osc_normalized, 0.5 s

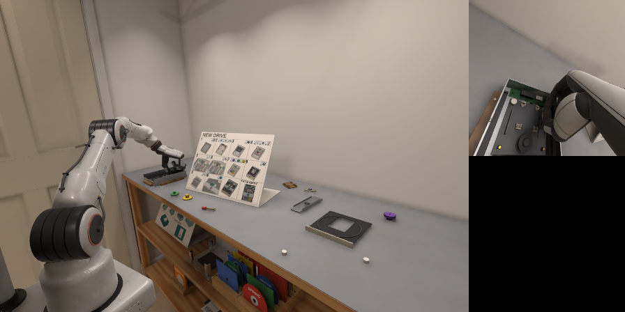R 746 386 22, 3 -2 -100, 84 -54 4, 0, tips 24 57 154, 27 74 156, 9 62 100, -14 57 89, -30 56 80. Base. Camera -138 -609 419, 81 54 -23, 54 -84 -7

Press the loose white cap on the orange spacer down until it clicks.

[-0.003, 0.000, -0.065, 0.000, 0.000, 0.000, 1.00, 0.006, 0.031, -0.016, 0.012, -0.029, -0.018, 0.003, 0.010, -0.033, 0.001, 0.012, -0.026, -0.007, 0.010, -0.016, 0.000, 0.000, 0.000]
